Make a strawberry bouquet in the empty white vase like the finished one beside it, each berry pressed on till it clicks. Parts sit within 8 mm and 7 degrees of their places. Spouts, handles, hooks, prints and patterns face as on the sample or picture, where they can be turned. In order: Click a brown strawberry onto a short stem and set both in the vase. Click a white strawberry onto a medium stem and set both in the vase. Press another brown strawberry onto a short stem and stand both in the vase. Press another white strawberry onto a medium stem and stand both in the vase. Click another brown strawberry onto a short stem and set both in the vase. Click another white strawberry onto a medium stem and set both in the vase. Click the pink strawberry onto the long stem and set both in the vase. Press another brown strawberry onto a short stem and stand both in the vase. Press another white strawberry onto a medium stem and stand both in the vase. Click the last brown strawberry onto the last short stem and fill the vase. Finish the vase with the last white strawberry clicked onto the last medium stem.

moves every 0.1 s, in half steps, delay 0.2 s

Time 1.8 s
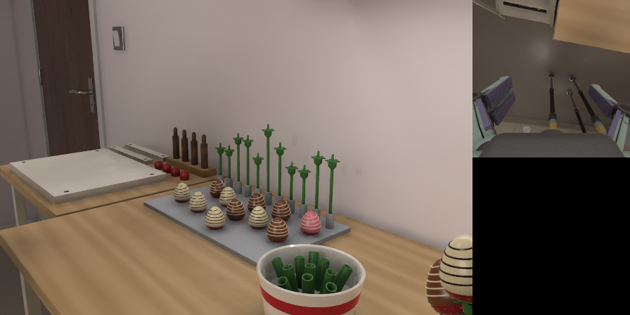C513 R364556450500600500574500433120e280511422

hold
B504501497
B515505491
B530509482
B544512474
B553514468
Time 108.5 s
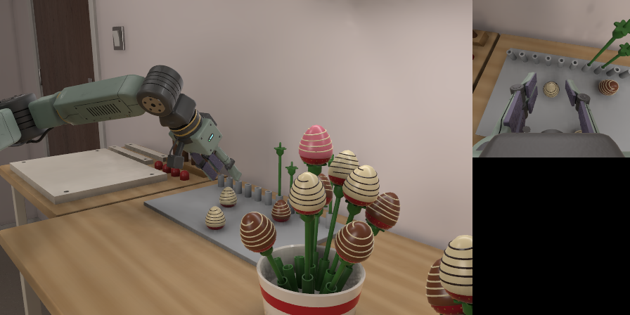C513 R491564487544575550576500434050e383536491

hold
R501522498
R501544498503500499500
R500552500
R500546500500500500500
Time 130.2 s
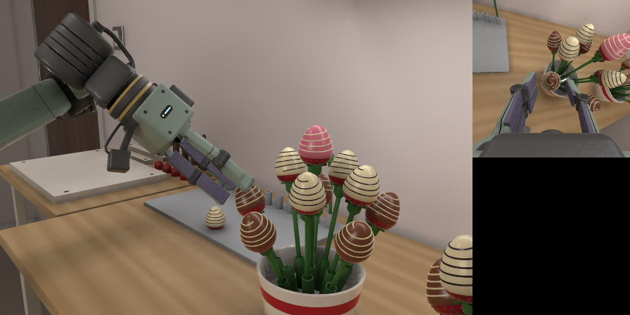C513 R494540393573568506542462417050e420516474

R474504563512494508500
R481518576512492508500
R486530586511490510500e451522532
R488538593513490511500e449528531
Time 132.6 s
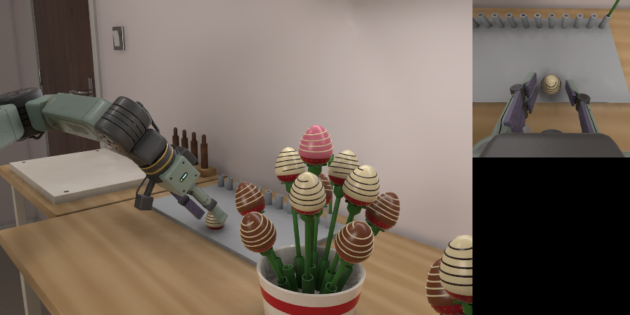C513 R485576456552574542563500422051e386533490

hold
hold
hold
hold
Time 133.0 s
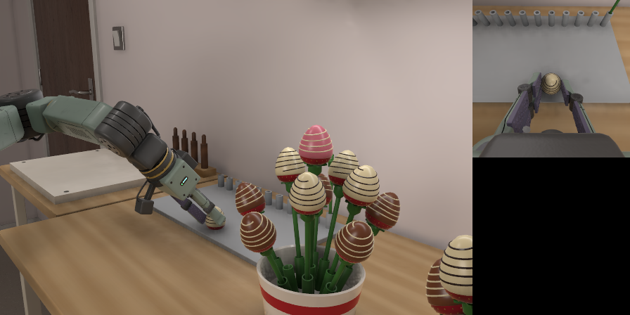C513 R485577456552574542563500422034e386533491

R504480499
R513458500500500500495e512486496
R527444501
R542440500
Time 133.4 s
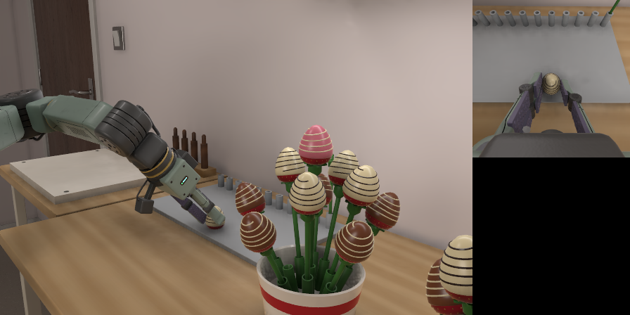C513 R486575456552574542563500422031e386533490

R557434500
R568432500
R574432500
R582430500e567472472
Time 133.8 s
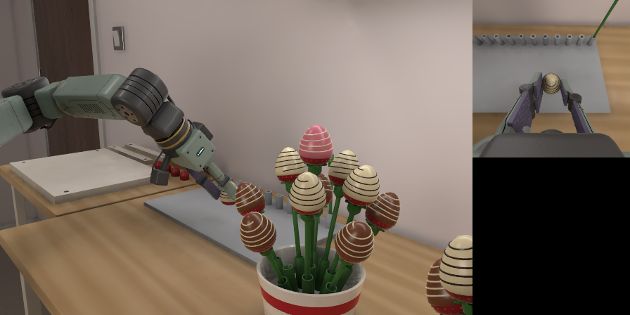C513 R494562456552575542563500422031e393526488

R587434500
R589440500
R589446499
R587452498
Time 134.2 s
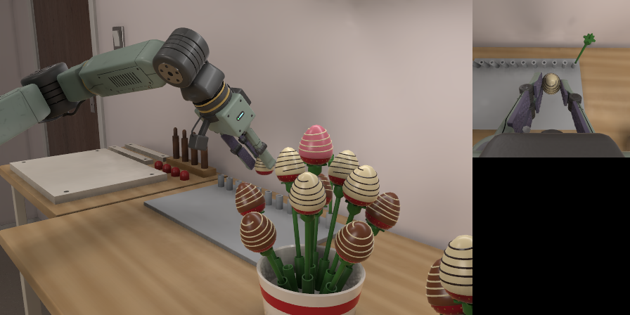C513 R511548456551575542563500422031e407520482

R580464500
R574472500
R563482500
R549492500
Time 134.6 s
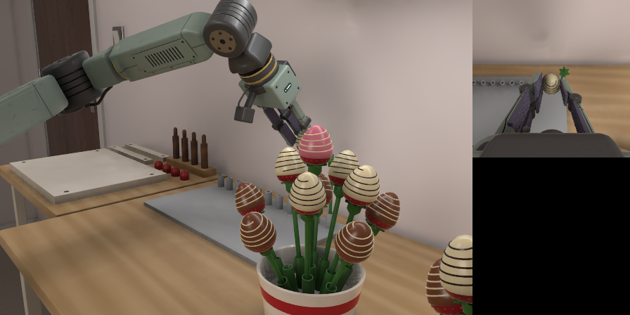C513 R532537456551575542563500422031e425514470

R527498501
R510500501
hold
hold
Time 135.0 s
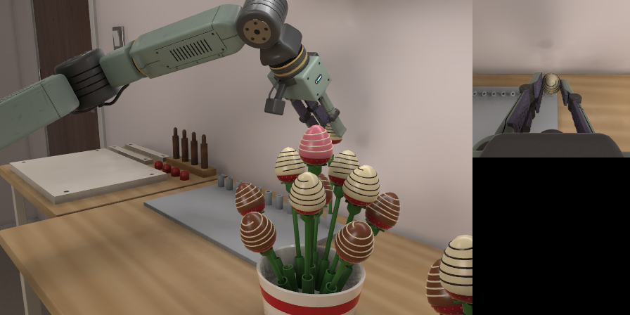C513 R541535456552575542563500422031e430514466

R498514499
R498526499
R498530499e499520510
R498524499
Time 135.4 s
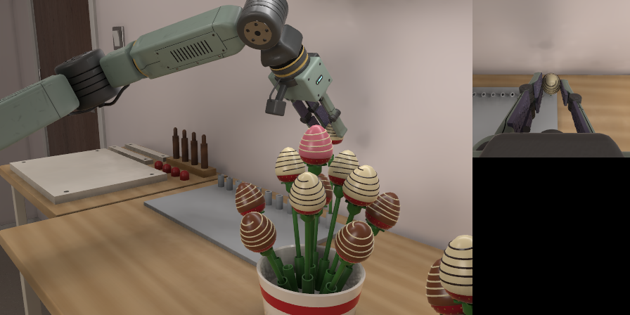C513 R541536456552574542563500422031e429514466

R500522500
R502524501
R502522501
R499522502
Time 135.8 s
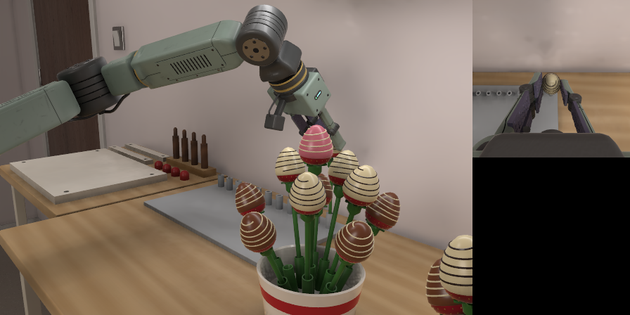C513 R541542455552574542563500422031e429518468

R499528502
R501532503
R503532503
hold
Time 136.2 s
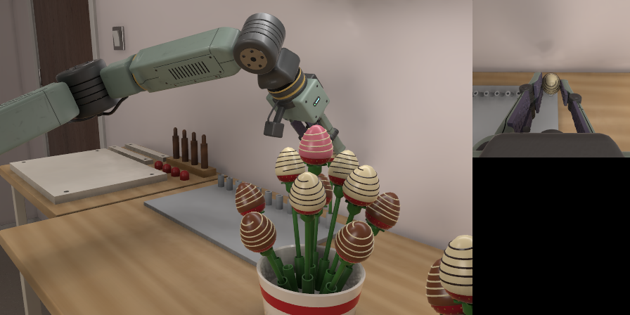C513 R540543455554573543563500422031e429519469

R503532503496500505500
hold
hold
R505514504
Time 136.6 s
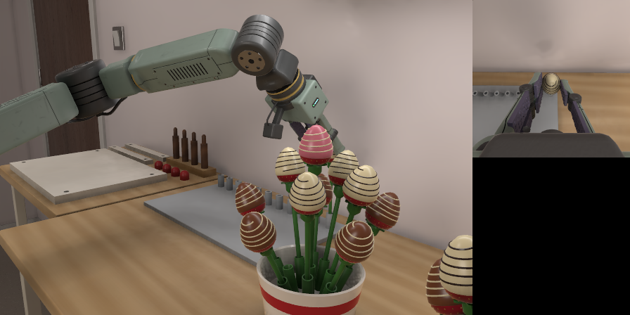C513 R540544455554572543563499422031e429519469

R507496504
R505474504
R502450501
R497434497
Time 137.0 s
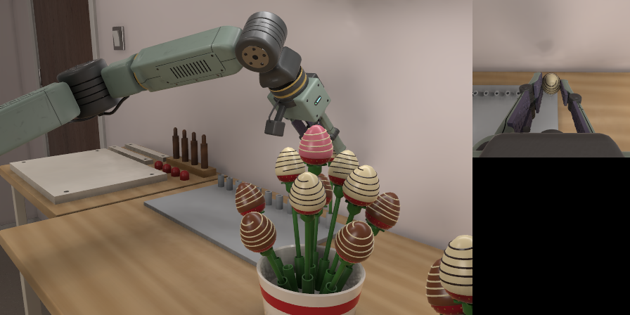C513 R541543456552574542563500422031e429518468

R491438495
R476444483500504500500e488478498
R460448474
R443452462498506499500
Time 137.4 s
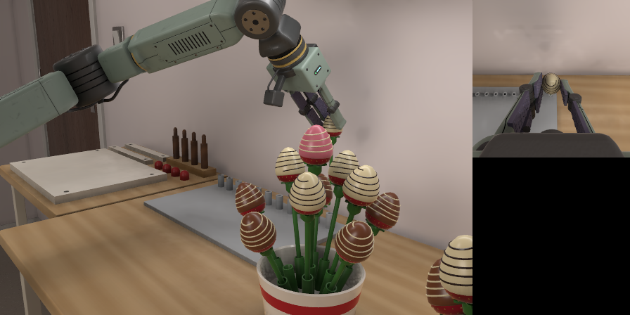C513 R539530455552574541562500422031e429512465

R432456452498508499500
R422462442498510499500
R421468435498510499500e465484516
R420474431497510501500e471488511
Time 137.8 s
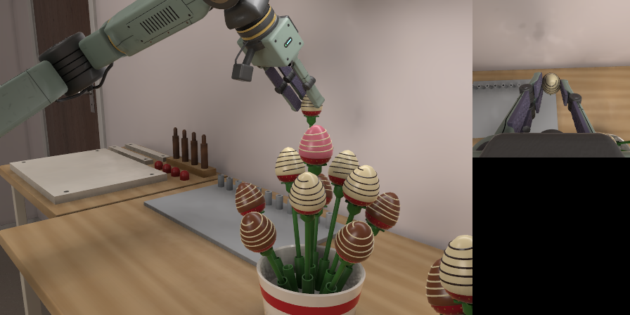C513 R526519445556574538558498419031e423507468

R419480428497512501500e474486508
R421484422498512499500e477488507
R422490419498514499500e485488501
R430496415497514501500e494490498
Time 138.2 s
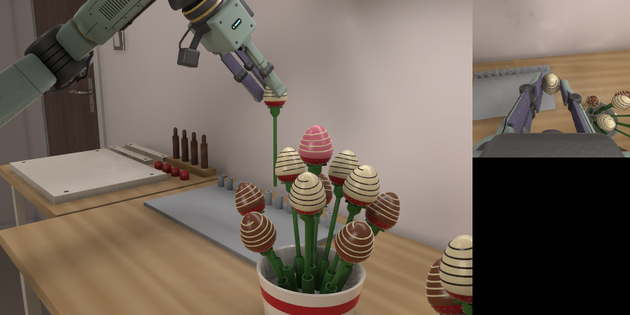C513 R509514430559574532551497414031e415504471

R435500412498514499500e503490492
R440504408499514497500
R449508409499514497500
R461514411499516497500
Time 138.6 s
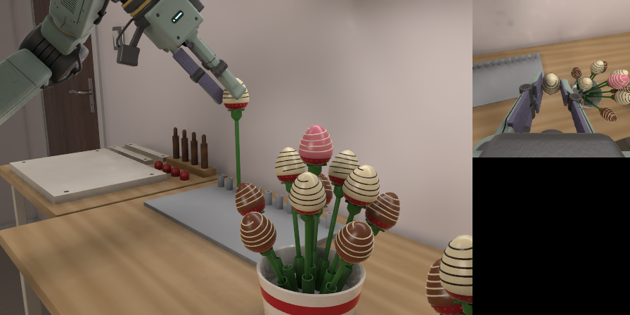C513 R494513412564573525542495409031e413501470

R472516414499516496500
R486518423501516492500
R500518430503516491500e546510476
R515518442503514491500e559528476
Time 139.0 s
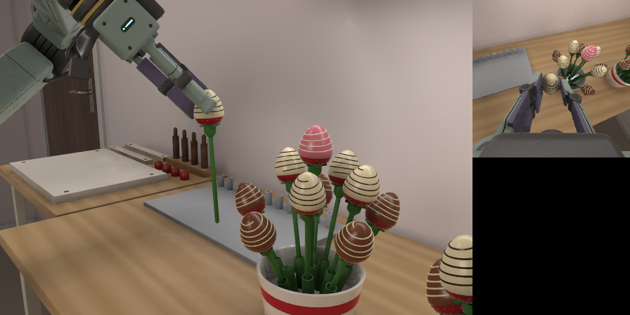C513 R486515393569570518531494405031e417498466

R531518453503512491500e545522479
R543516468504512489500e526512486
R548512476504510487500e530524491
R549512487504508487500e536538493
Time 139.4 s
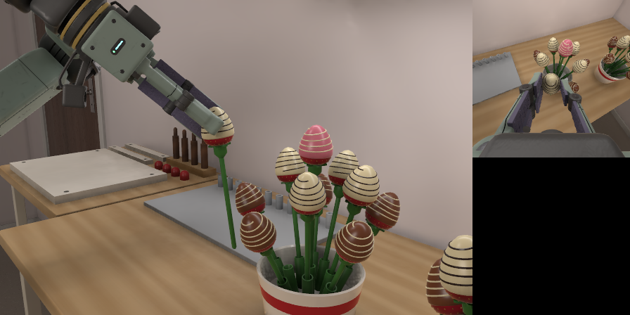C513 R490519381575565513521495402031e426500460

R542510493506506489500e525530496
R526504498
hold
hold
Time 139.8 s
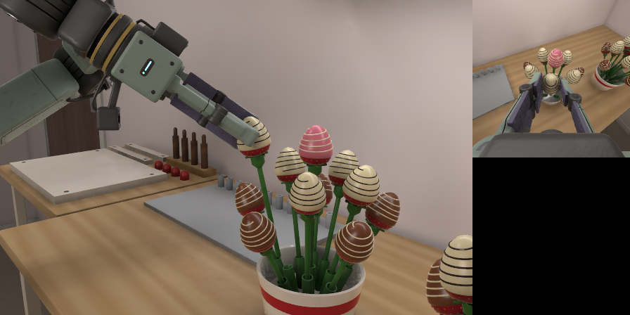C513 R500522379581558511516498401031e433506458

hold
R502506501
R502512501499502497500
R504518501
R504522501
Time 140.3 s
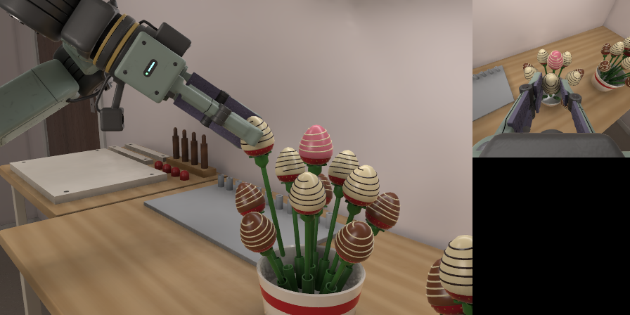C513 R500522379581558511516498401031e433507458

R506528500
R506532500
R506532500
R506530500
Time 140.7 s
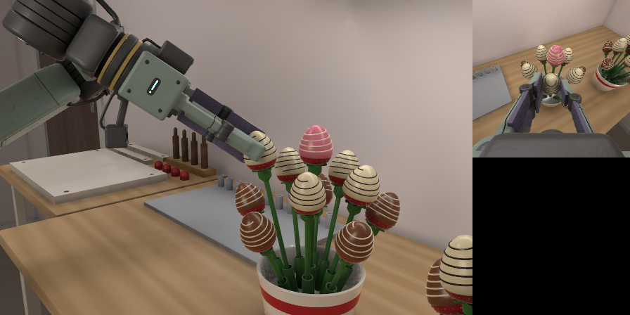C513 R501527379582557510515497401031e433509460

R506524500499500502500
R504516501
R500508500
Re504506499
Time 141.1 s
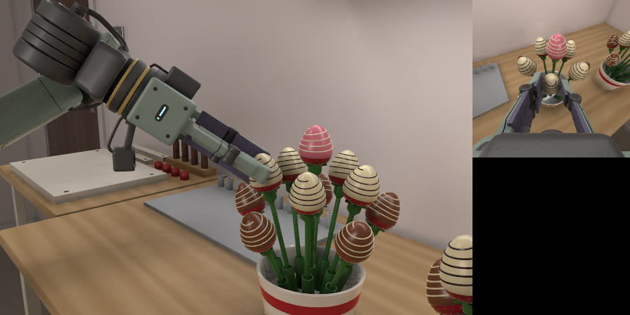C513 R503533379581557510515497401031e434511460

hold
hold
R500500500500500500519
hold
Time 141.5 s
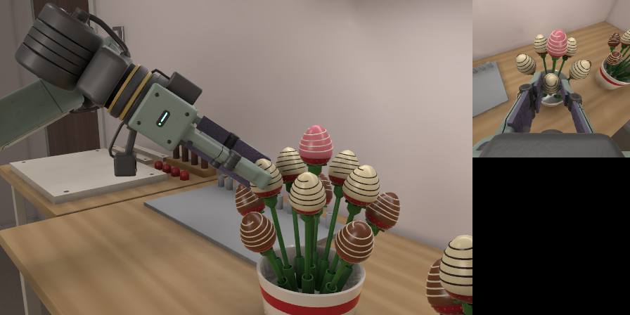C513 R503534379581557510515497401031e435512460

hold
hold
hold
hold
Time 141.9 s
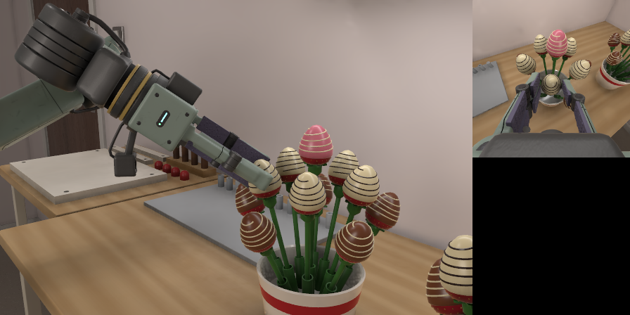C513 R503534379581557510515497401043e435512460

R496498499
R478490497
R453482497500498500500
R429474497
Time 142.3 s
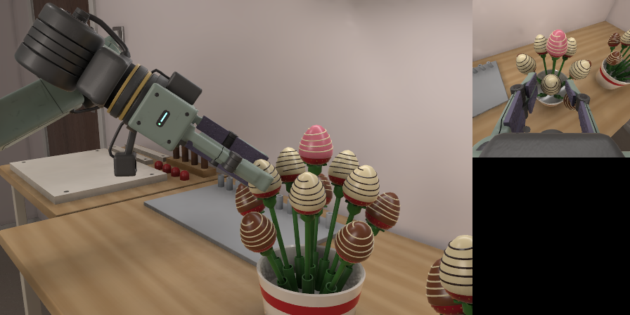C513 R503534379581557510515497401050e435512460

R418472500500500500530e484482505
R411472506e480486508
R413476508e480486508
R421480509e483486507
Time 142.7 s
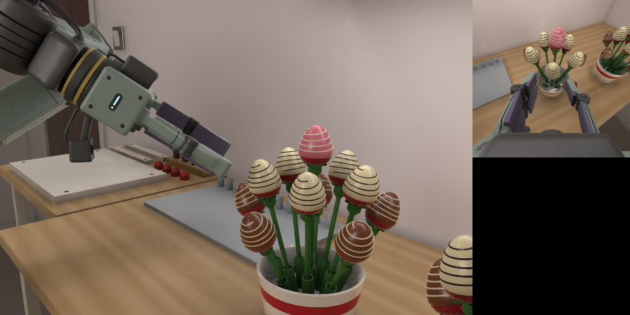C513 R486528379581557510515497401054e430507462

R435484510
R466492507
R489498502
hold
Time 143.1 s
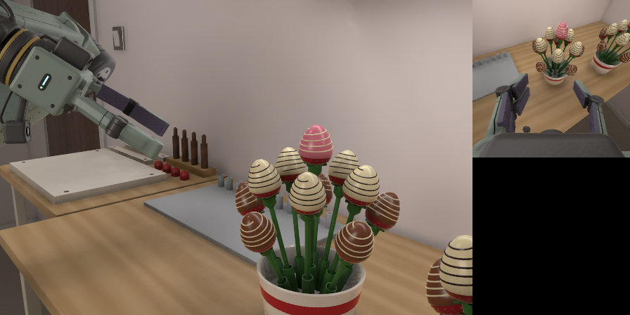C513 R472524380582557510515496401080e427505463

hold
hold
hold
hold
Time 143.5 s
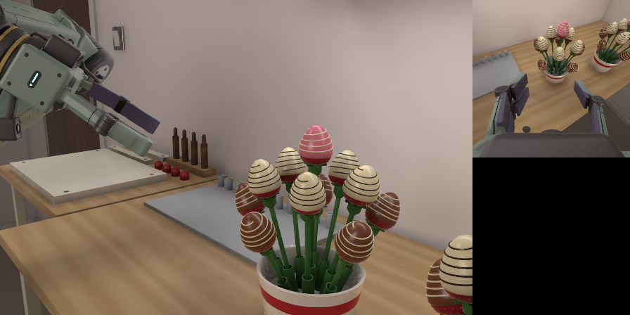C513 R471524381581557511515497401080e427505463

hold
hold
hold
hold
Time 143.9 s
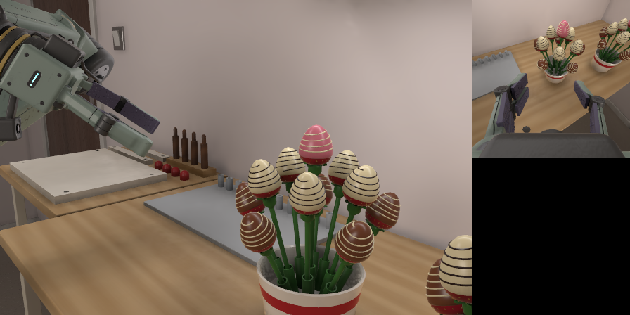C513 R471524381581557511515497401080e427505463

hold
hold
hold
hold
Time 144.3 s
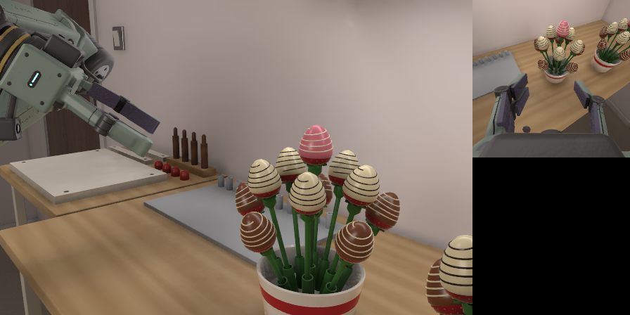C513 R471524381581557511515497401080e427505463

done
